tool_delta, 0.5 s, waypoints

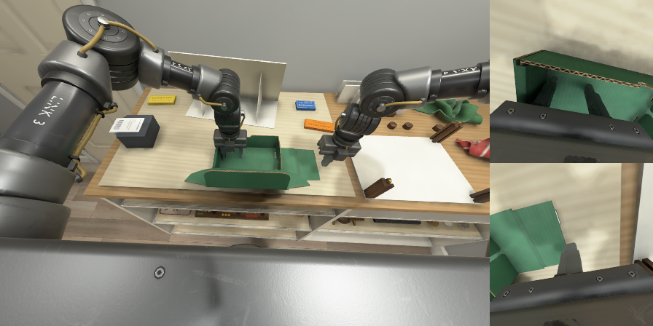R 292 527 340, -4 100 -1, 100 4 -7, 0. L -48 553 394, 0 100 0, 100 0 -4, 53. Base. Head 2 57. Camera 580, 0 84 54, 100 0 0

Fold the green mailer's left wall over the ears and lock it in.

R502504503500500496501 L501500511499498500499 B500500500
